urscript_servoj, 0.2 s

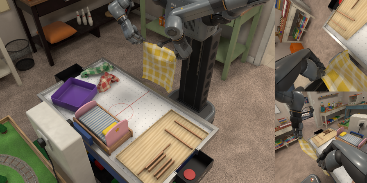R joints 46 105 -37 143 140 -47 18, 350 -110 301, -55 44 -71, 76 62 -20, 0, tips 15 43 122, 24 48 124, 6 50 126, -13 47 121. L joints 138 74 -122 136 141 -80 148, 331 132 289, -37 -52 -77, 19 -86 48, 0, tips 16 -39 124, 24 -51 125, 6 -47 125, -13 -47 121. Torso joints 630. Base. Camera 1227 751 1070, -50 -52 -69, -70 72 -4
servoj([0.7995, 1.8247, -0.6525, 2.4876, 2.4398, -0.8147, 0.3190]) # right
rq_move(255) # right
set_thumb([0.015, 0.043, 0.122]) # right
set_index([0.024, 0.048, 0.124]) # right
set_middle([0.006, 0.050, 0.126]) # right
set_ring([-0.013, 0.047, 0.121]) # right
servoj([2.4077, 1.2866, -2.1298, 2.3740, 2.4662, -1.3930, 2.5875]) # left
rq_move(255) # left
set_thumb([0.016, -0.039, 0.124]) # left
set_index([0.024, -0.051, 0.125]) # left
set_middle([0.006, -0.047, 0.125]) # left
set_ring([-0.013, -0.047, 0.121]) # left
set_torso([0.630])
set_base([0.000, 0.000, 0.0000])

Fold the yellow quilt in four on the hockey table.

servoj([0.7995, 1.8233, -0.6528, 2.4868, 2.4386, -0.8152, 0.3197]) # right
set_thumb([0.020, 0.063, 0.113]) # right
set_index([0.023, 0.035, 0.119]) # right
set_middle([0.006, 0.040, 0.121]) # right
servoj([2.4068, 1.2858, -2.1298, 2.3726, 2.4666, -1.3934, 2.5870]) # left
set_thumb([0.020, -0.063, 0.113]) # left
set_index([0.023, -0.035, 0.118]) # left
set_middle([0.006, -0.040, 0.121]) # left
set_base([0.000, 0.000, 0.0002])
